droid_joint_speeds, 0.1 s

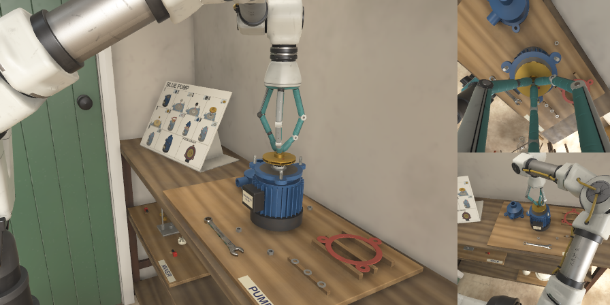R joints 127 19 -117 90 121 -77 128, 630 -50 202, 1 0 -100, 37 -93 1, 6, tips 0 -10 198, 8 4 197, -8 5 197. Torso joints 302. Camera 176 -742 460, 40 86 -31, 91 -42 1

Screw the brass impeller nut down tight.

[0.01, 0.01, 0.00, 0.02, 0.00, 0.01, 0.01, 0.84, 0.000, -0.020, 0.005, 0.000, 0.000, 0.000, -0.018, 0.005, 0.004, 0.000]
